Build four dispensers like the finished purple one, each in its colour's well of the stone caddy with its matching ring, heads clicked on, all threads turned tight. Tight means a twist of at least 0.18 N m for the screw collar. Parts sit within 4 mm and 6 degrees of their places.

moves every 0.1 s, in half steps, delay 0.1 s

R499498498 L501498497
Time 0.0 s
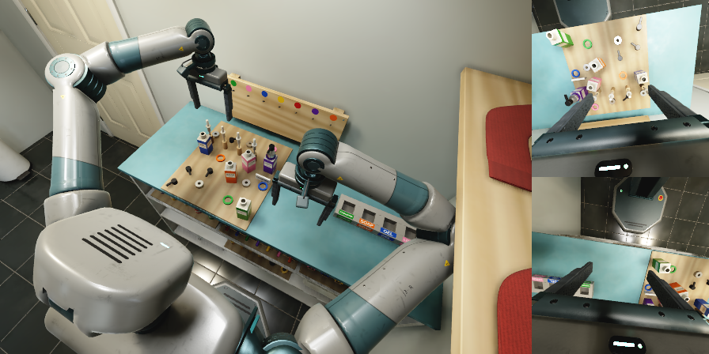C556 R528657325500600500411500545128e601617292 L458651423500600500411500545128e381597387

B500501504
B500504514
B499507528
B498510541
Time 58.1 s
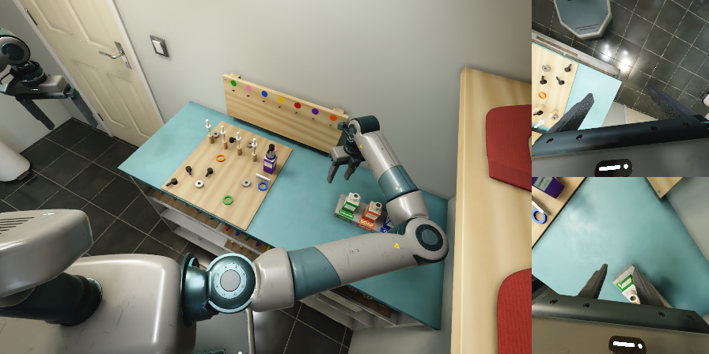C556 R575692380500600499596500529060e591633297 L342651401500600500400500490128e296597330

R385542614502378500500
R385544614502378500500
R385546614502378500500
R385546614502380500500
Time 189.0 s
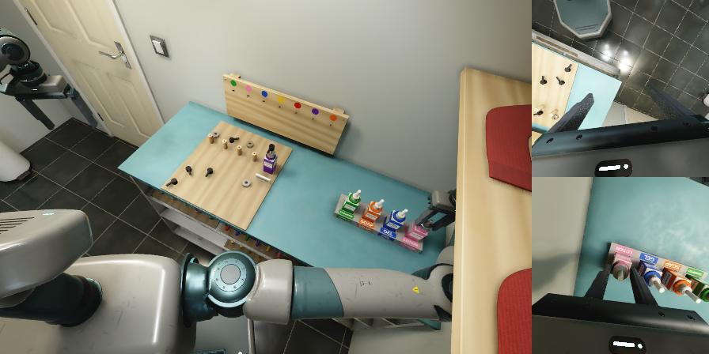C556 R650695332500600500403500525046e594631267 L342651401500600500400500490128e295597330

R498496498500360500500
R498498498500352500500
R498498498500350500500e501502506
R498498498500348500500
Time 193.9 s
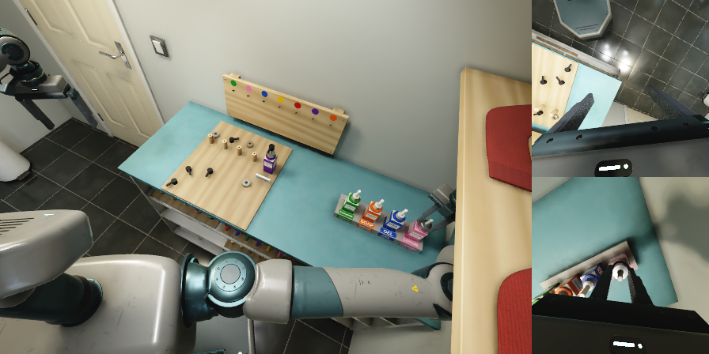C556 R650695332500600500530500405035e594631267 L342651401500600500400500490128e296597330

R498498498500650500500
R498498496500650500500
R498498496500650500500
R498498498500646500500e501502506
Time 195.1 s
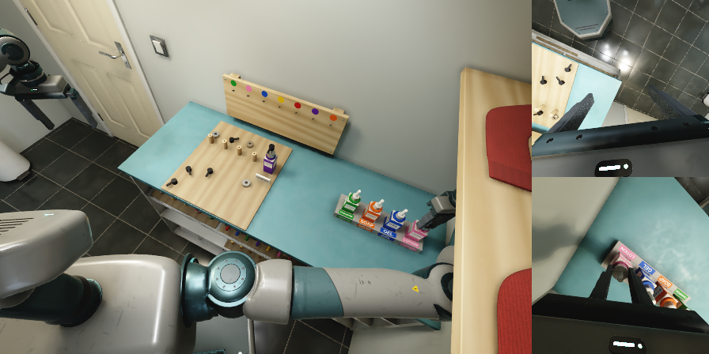C556 R650695332500600499400500500036e594631267 L342651401500600500400500490128e296597330

hold
hold
hold
hold
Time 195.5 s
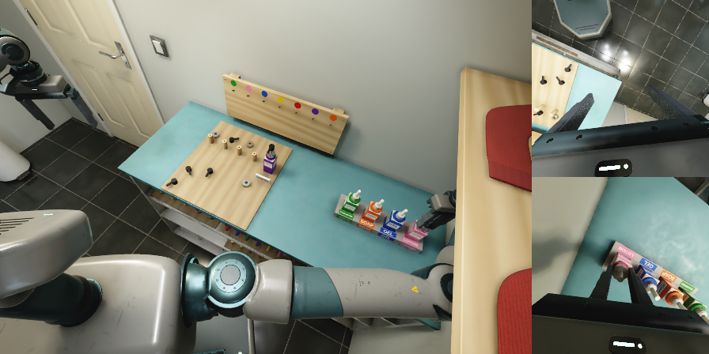C556 R650695332500600500401500510035e594632267 L342651401500600500400500490128e296597330

R498496498500502500517
hold
hold
hold
R498484498
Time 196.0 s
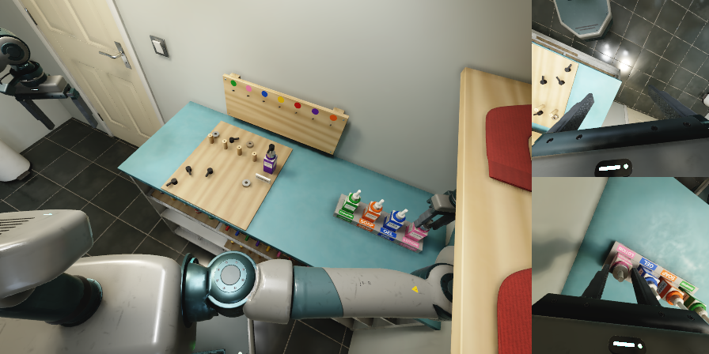C556 R650695332500600499401500511052e594632268 L342651401500600500400500490128e296597330

R498458498
R492432503500498500500
R481414510500496500500
R457418528500490500500
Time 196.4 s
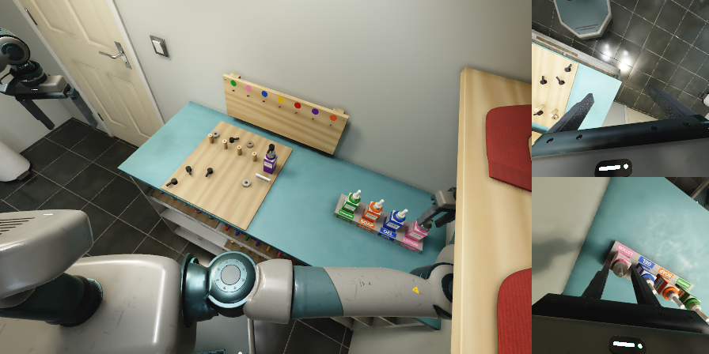C556 R649689332500600500401500510052e594631268 L342651401500600500400500490128e296597330

R425436551500484500500
R395458573500476500500
R374478585500468500500
R363490592500460500500
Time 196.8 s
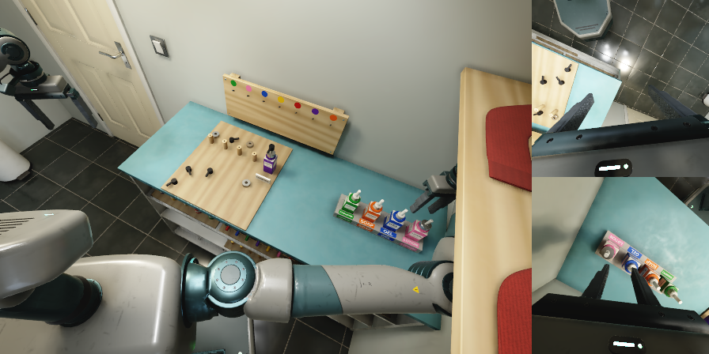C556 R635679343500600499400500499052e594630271 L342651401500600500400500490128e296597330

R359494596500456500500
R359496598502454502500
R359498598502454502500
R357498598500454502500
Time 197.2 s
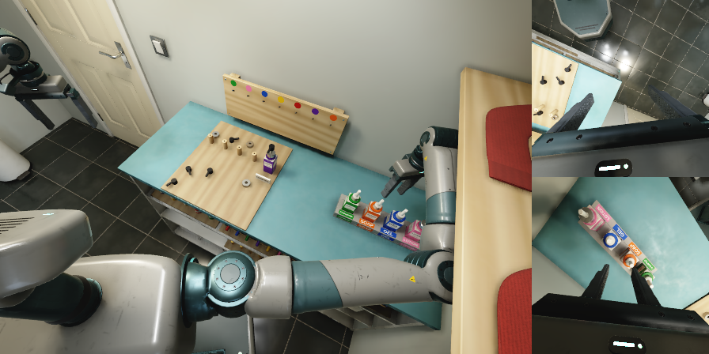C556 R616679357501600500403501477052e594631275 L342651401500600500400500490128e296597330

R357498598500454502500
R357498598500454502500
R359498596500454502500
R359498596502452502500e476508610 Le504502504
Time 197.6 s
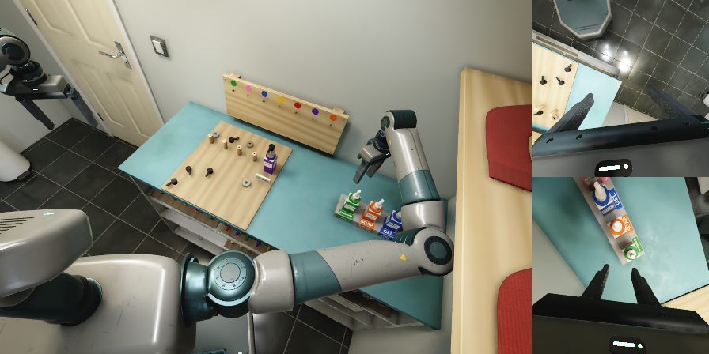C556 R593679373501600499412500453052e593632289 L342651401500600500400500490128e296597330

R359498596502452502500
R359496598502454500500
R359496598500454500500
R359498598500454500500
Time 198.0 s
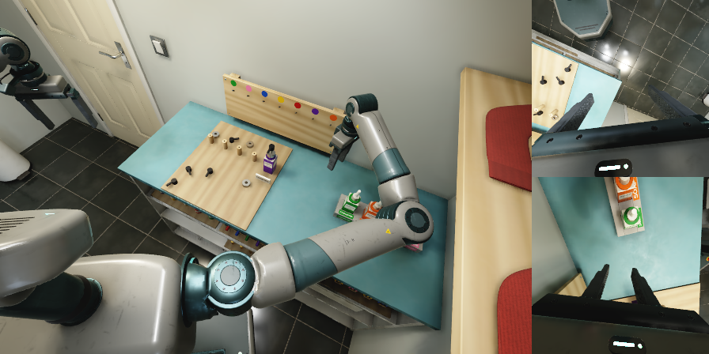C556 R571679389500600500427500432052e589634306 L342651401500600500400500490128e296597330

R359498596500454500500
R359498596502454500500
R359496596502454500500
R359498598502454500500e413496623 Le504500504
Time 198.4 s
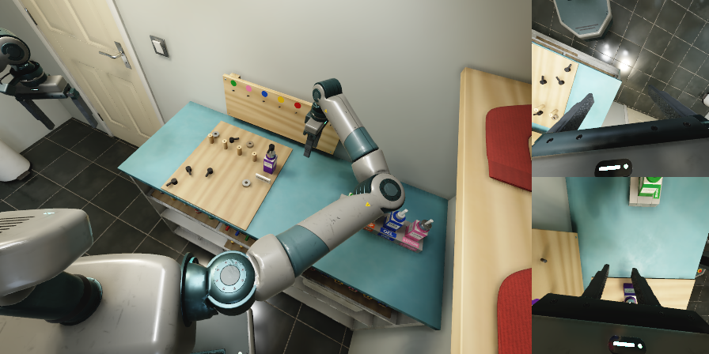C556 R549679405500600499447500415052e580634326 L342651401500600500400500490128e296597330

R359498598500454502500
R359502598502454500500
R359508596502454500500
R361520594502454500500
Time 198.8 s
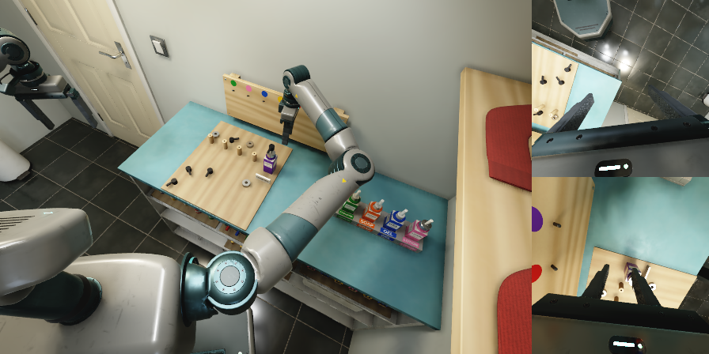C556 R526679421500600499471499404052e565634346 L342651401500600500400500490128e295596330

R363534592502454500500
R370554589502454500500
R380576584502456500500
R397598571502462500500
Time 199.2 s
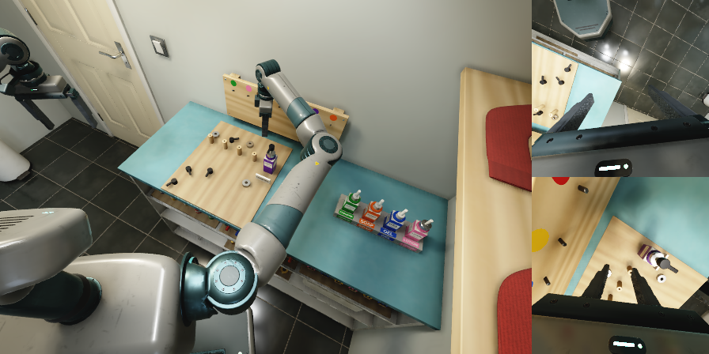C556 R502687438500600499499499400052e541636365 L341651401500600500400500490128e295596330

R419616557502470500500
R442620539502480500500
R466612523502486500500
R483592511
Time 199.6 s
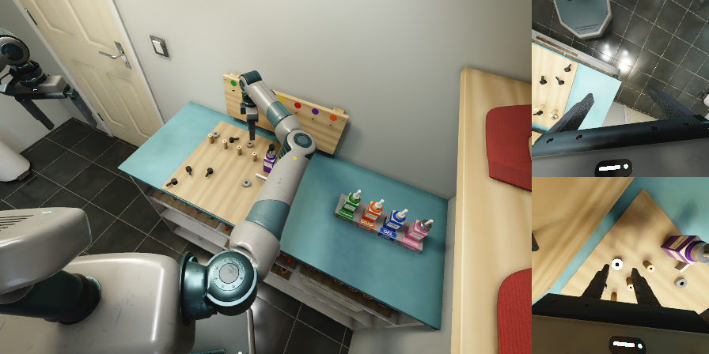C556 R491703446500600499512499401052e530642370 L341651401500600500400500490128e295596330

R494564503
R498540500
hold
hold
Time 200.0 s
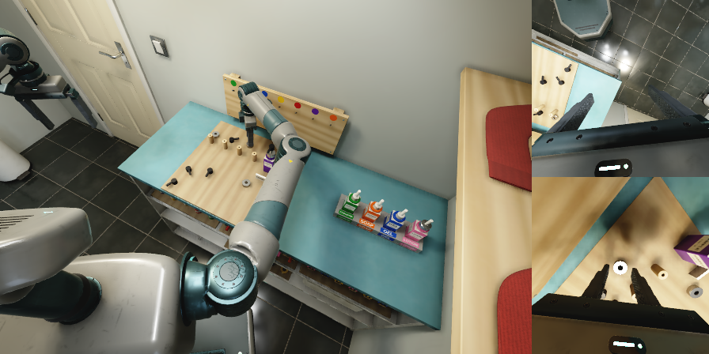C556 R490714447500600499515499401052e528648371 L341651401500600500400500490128e295596329

hold
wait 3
R502498496
hold
hold
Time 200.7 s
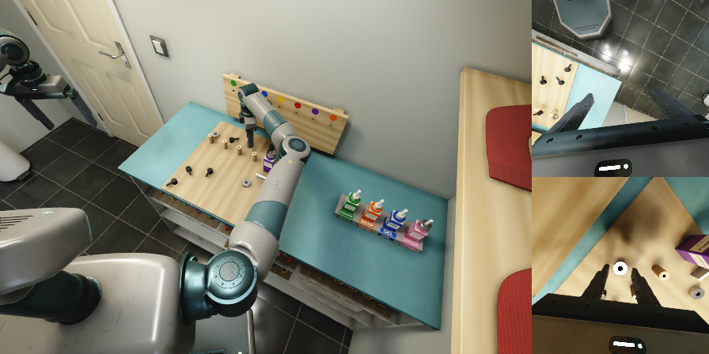C556 R490715447500600500515500401052e528648370 L341651401500600500400500490128e295596330

hold
R500514498
R500528498
R500536498
